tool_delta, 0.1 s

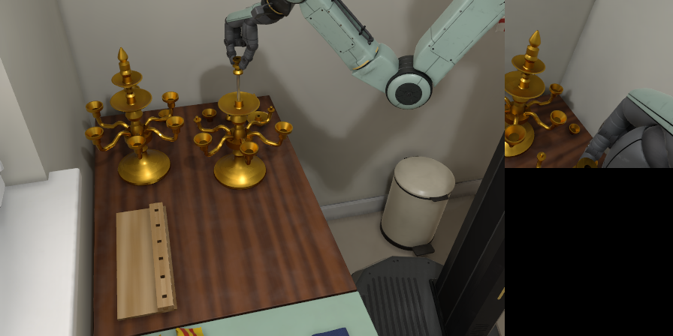R -33 629 1083, -14 98 -10, -68 -3 73, 4, tips 20 38 148, 22 70 150, 8 54 76, -13 52 67. Base. Camera 1009, 0 68 74, 100 0 0

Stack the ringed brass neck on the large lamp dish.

R497500516500500500496t501511497i502489496m500500500r500500500 B500500500
